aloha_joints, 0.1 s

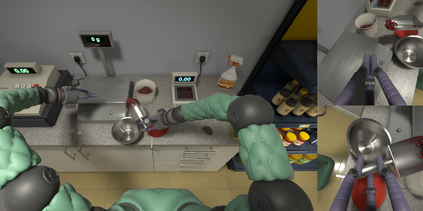R joints -6 15 55 85 64 31 -16, 476 76 1005, 10 75 -65, 55 50 66, 29. L joints 34 31 8 84 49 60 71, 606 339 1111, 45 -72 -53, -74 -63 22, 2. Torso joints 321. Camera 49 2 1783, 59 0 -81, -1 -100 0
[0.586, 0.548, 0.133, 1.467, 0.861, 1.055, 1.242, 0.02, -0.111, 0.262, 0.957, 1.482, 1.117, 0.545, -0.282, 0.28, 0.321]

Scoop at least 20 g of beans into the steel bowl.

[0.586, 0.547, 0.134, 1.468, 0.862, 1.053, 1.242, 0.00, -0.160, 0.165, 1.061, 1.558, 1.198, 0.529, -0.388, 0.00, 0.321]
